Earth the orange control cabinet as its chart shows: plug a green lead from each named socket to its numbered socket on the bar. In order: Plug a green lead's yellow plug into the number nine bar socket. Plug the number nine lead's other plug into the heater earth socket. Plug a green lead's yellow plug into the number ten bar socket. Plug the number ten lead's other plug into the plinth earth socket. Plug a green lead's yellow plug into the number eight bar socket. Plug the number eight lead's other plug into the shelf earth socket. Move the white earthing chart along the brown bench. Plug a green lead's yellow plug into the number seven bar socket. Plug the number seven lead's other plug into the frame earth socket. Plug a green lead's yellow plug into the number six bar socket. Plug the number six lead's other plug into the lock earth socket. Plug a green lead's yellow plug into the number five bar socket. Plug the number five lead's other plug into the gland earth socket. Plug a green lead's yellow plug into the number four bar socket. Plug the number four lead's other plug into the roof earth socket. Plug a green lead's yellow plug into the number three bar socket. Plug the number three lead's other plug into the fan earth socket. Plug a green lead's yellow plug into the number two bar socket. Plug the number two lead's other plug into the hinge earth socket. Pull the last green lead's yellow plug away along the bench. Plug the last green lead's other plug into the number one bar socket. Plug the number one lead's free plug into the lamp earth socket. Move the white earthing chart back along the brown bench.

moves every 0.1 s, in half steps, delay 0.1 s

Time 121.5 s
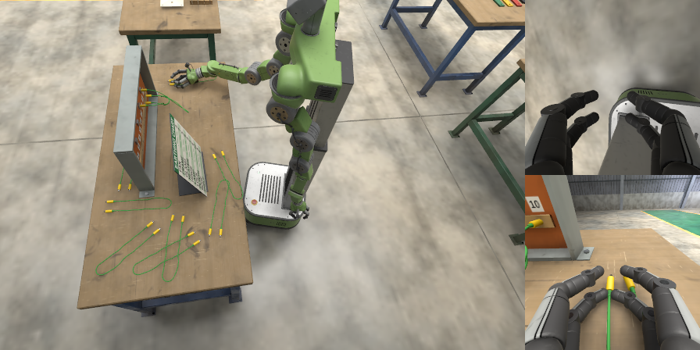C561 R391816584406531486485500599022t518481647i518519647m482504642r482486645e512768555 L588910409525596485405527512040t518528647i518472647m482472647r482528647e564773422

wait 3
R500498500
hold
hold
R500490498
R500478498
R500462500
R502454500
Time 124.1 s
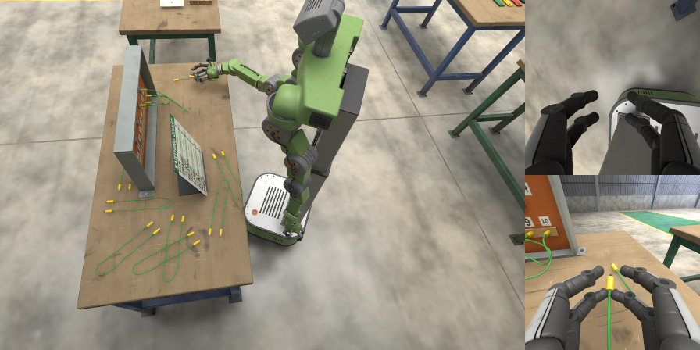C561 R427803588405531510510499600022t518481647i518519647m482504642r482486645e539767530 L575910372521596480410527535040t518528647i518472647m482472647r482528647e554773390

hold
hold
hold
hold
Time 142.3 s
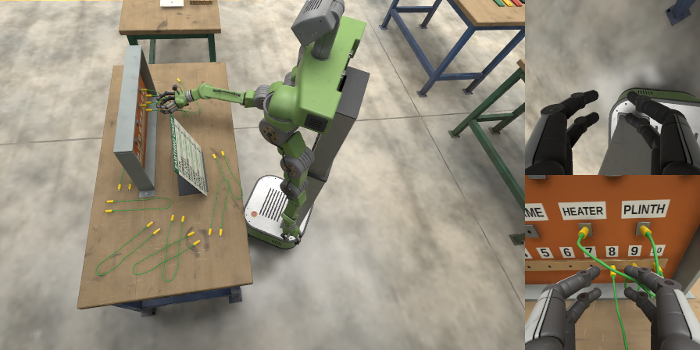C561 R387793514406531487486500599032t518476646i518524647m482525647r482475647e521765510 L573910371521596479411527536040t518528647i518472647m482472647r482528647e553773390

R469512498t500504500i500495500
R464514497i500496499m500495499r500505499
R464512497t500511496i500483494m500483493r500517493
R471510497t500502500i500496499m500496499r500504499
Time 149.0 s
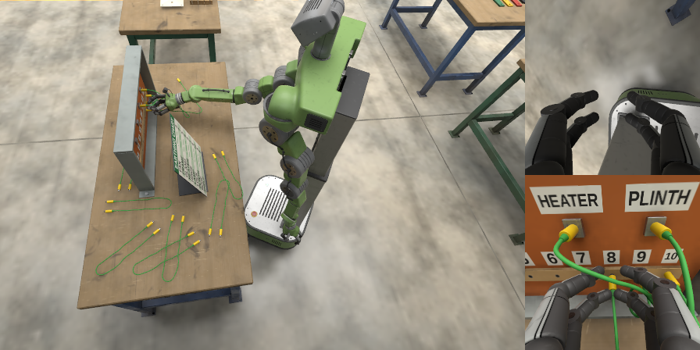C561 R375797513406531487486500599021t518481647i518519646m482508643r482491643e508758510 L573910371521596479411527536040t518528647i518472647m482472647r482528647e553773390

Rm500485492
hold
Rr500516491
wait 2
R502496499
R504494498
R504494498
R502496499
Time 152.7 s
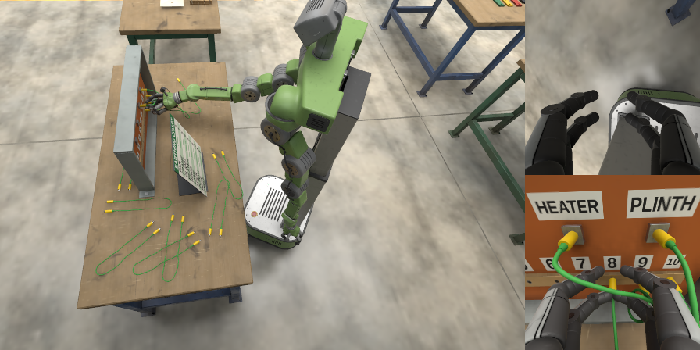C561 R373795512406532487486500599021t518481647i518519646m482507641r482493641e505756510 L574910371521596479411527536040t518528647i518472647m482472647r482528647e553773390

hold
R502502499
hold
hold
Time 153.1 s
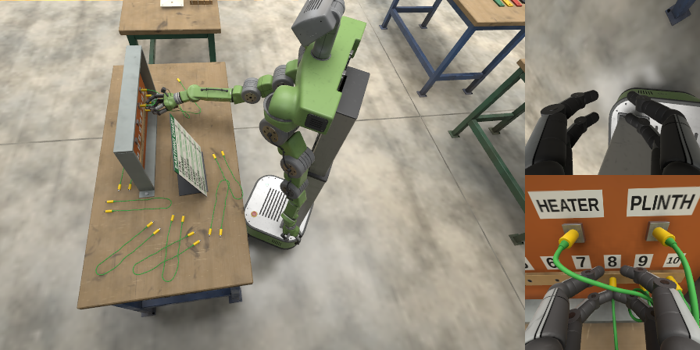C561 R373796512406531487486500599021t518481647i518519646m482507641r482494641e506756510 L573910371521596479411527536040t518528647i518472647m482472647r482528647e553773390

R499500498t500498500i500502500m500513505r500488505
Rt500494500i500506500m500523506r500476506
R503500501t500494500m500527506r500473506
R510498503m500521503r500486502
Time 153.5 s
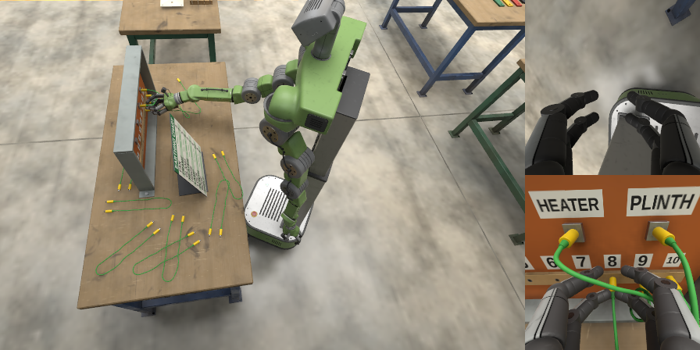C561 R373796512406531487486500599029t518477647i518522646m482521646r482479646e506756510 L574910371521596479411527536040t518528647i518472647m482472647r482528647e553773390

R528494504m500513501r500499500
R544490506m500507500r500504499
R553486508m500502500
R553484508m500498500r500503500
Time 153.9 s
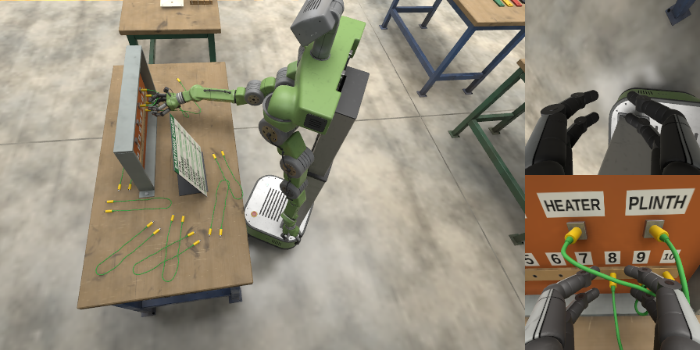C561 R379795513406531487486500599034t518475647i518525646m482536648r482473647e515762510 L573910371521596479411527536040t518528647i518472647m482472647r482528647e553773390

R542488507m500496500e544526497
R528492504m500493500r500501500e530520499
R514494503m500492499e514510498
Rm500493499e506502500
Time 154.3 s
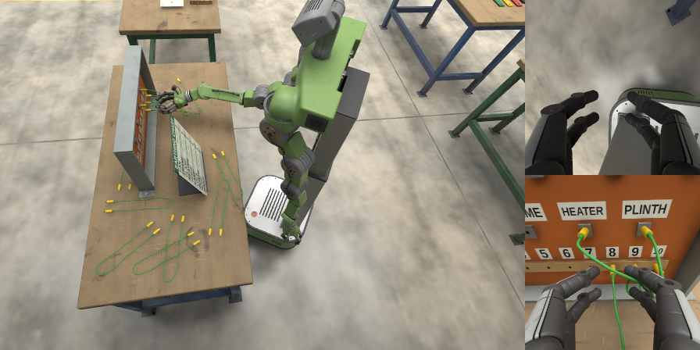C561 R387793514406531487486500599034t518475647i518525646m482531648r482475647e522766509 L574910371521596479411527536040t518528647i518472647m482472647r482528647e554773390

hold
hold
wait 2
R502500499
hold
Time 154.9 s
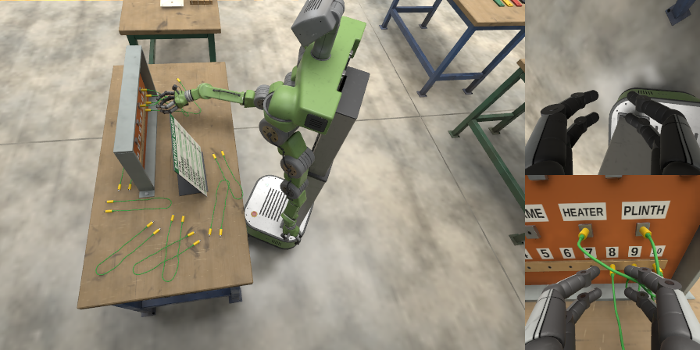C561 R387792514406531487486500599034t518475647i518525646m482525647r482475647e522766509 L573910371521596479411527536040t518528647i518472647m482472647r482528647e554773390

hold
hold
R529492508500502500500
R559484517499504498500
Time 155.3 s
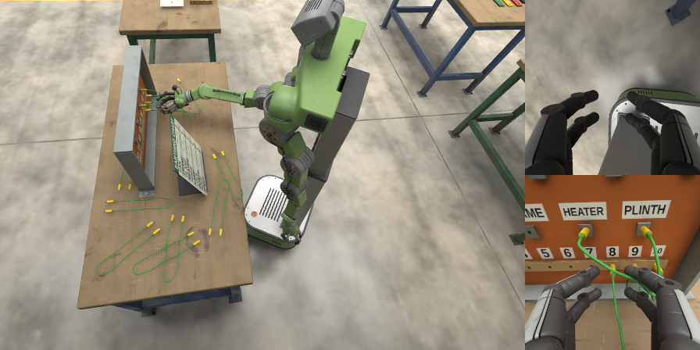C561 R389792515406531487487500599034t518475647i518525646m482525647r482475647e524767509 L573910371521596479411527536040t518528647i518472647m482472647r482528647e554773390

R581464529500512496500
R590444541501520493500
R591446549501526493500
R589466552500532494500e575510487
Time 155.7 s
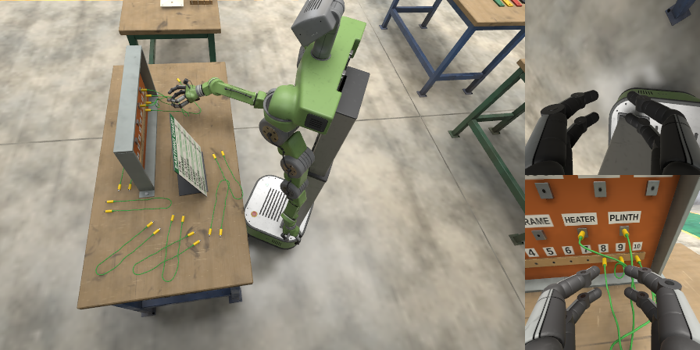C561 R407783523406535499499500600034t518475647i518525646m482525647r482475646e541769507 L574910371521596479411527536040t518528647i518472647m482472647r482528647e554773390

R589508548500536500500e583520481
R591544538500536504500e593524479
R585558523500530506500e587520479
R573554509503524507500e574516485
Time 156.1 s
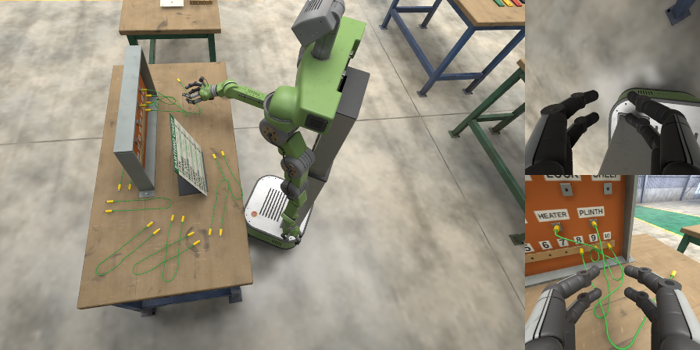C561 R426789531409534521523501597034t518475647i518525646m482525647r482475646e559773503 L574910371521596479411527536040t518528647i518472647m482472647r482528647e554773390

R565548499502520506500e565514489
R560540493502518504500
R553530491501516502500
R543520493501512502500
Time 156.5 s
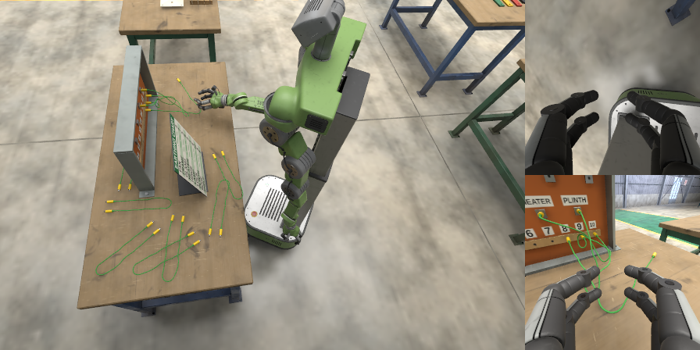C561 R439798530411532534536500593034t518475647i518525646m482525647r482475646e571776501 L574910371521596479411527536040t518528647i518472647m482472647r482528647e554773389

R524510496
hold
R500500500500502500500
hold
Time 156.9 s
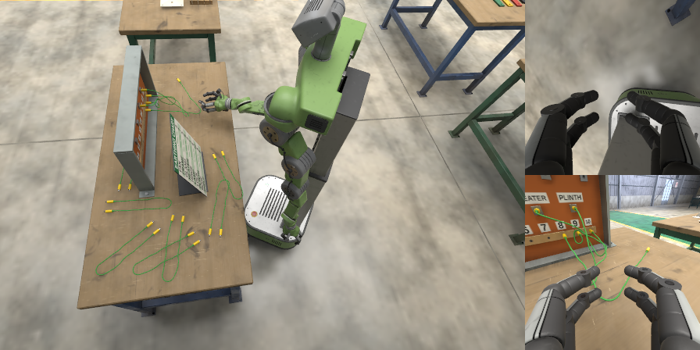C561 R442799530412531536538500592034t518475647i518525646m482525647r482475646e574776501 L574910371521596479411527536040t518528647i518472647m482472647r482528647e554773389

hold
hold
B501496503
B502488509
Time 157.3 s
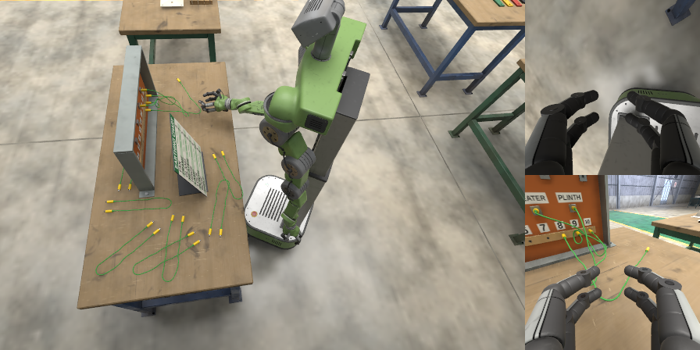C561 R442799530412531536538500592034t518475647i518525646m482525647r482475646e574776502 L574910372521596480411527536040t518528647i518472647m482472647r482528647e554773390

B504478517
B506469523
B508460528
B509453534
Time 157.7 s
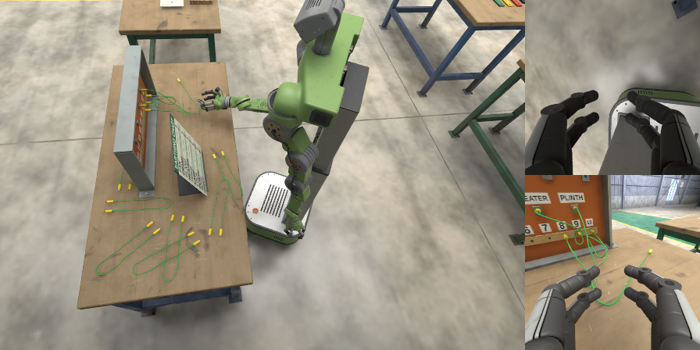C561 R440799534410531531533500595034t518475647i518525646m482525647r482475646e573776514 L581910384522596481409527530040t518528647i518472647m482472647r482528647e561773402

B510447539
B512442543
B513438546
B514436548
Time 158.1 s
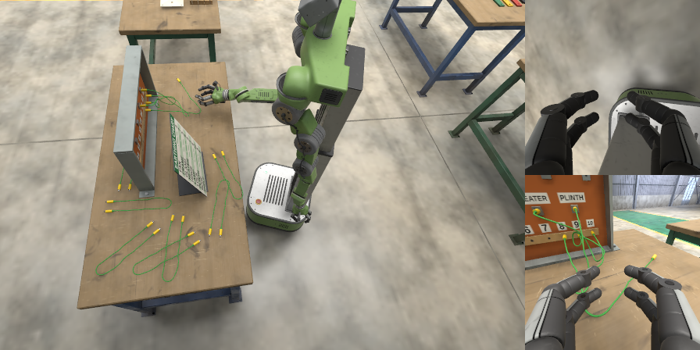C561 R434798542407531520521500598034t518475647i518525646m482525647r482475646e569776539 L593910411524596484406527519040t518528647i518472647m482472647r482528647e570773426

B514433549
B514433550
B514434549
B514436547
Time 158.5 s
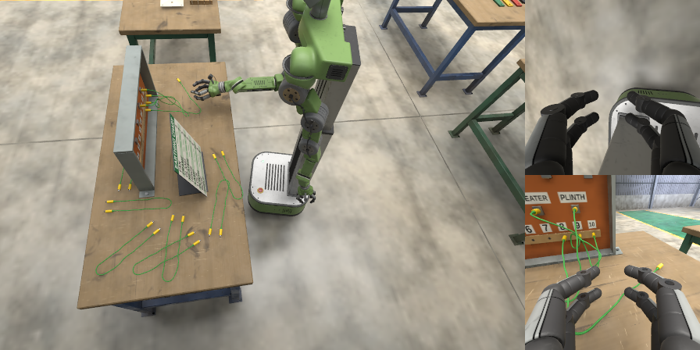C561 R426799551405531506506500600034t518475647i518525646m482525647r482475646e560776567 L603910444526596487404527505040t518528647i518472647m482472647r482528647e578773455

B513439544
B512444542
B510451537
B508457532
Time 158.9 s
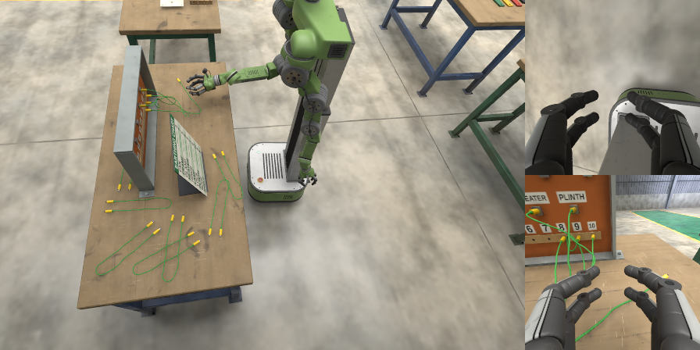C561 R418799558405531493492501600034t518475647i518525646m482525647r482475646e549776590 L607909476528596491404527492040t518528647i518472647m482472647r482528647e581773481

B507464526
B505473520
B503482513
B501491507
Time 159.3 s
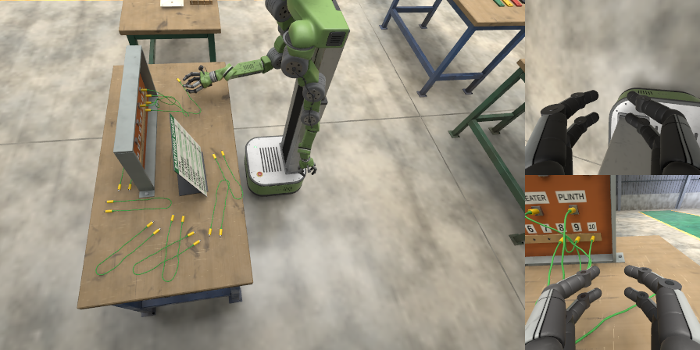C561 R414799561406531488487501599034t518475647i518525646m482525647r482475646e543776601 L608909489528596492405527486040t518528647i518472647m482472647r482528647e582773494

hold
hold
hold
hold
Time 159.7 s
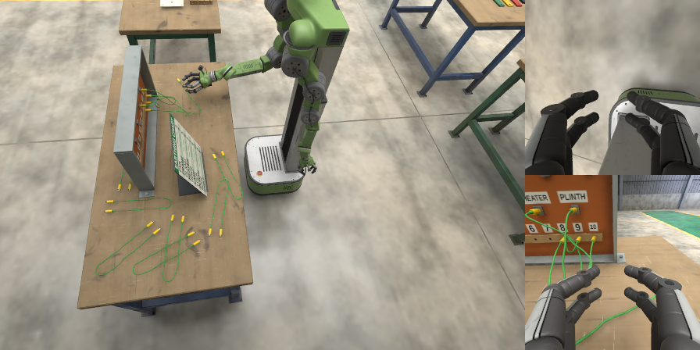C561 R414799559406531488487500599034t518475647i518525646m482525647r482475646e542776601 L608910488528596493405527486040t518528647i518472647m482472647r482528647e582773495

hold
R519500507
R543500508
R575502510
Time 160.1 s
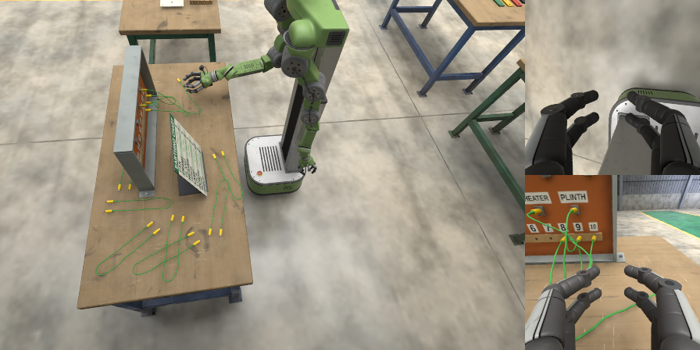C561 R418799561406531488487500599034t518475647i518525646m482525647r482475646e546776603 L608910489528596492405527486040t518528647i518472647m482472647r482528647e582773495

R595500511
R585500512
R557500510
R525500506
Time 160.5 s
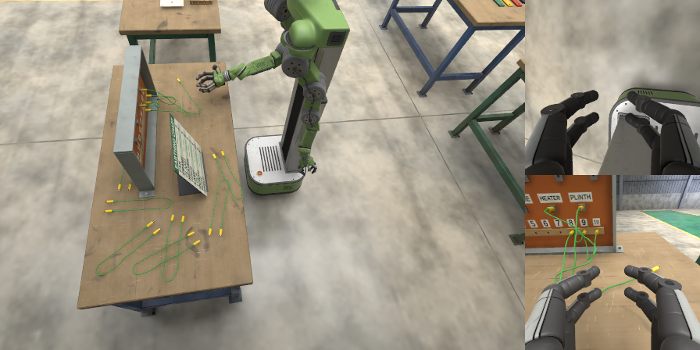C561 R436799563406531487487500599034t518475647i518525646m482525647r482475646e558773613 L608910489528596492405527486040t518528647i518472647m482472647r482528647e582773495

R506502501
hold
hold
hold
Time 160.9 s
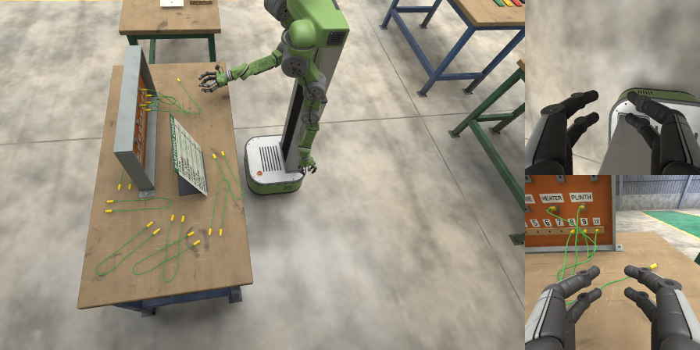C561 R436799563406531488487500599034t518475647i518525646m482525647r482475646e559773614 L608910489528596492405527486040t518528647i518472647m482472647r482528647e582773495

hold
hold
R498502500
hold
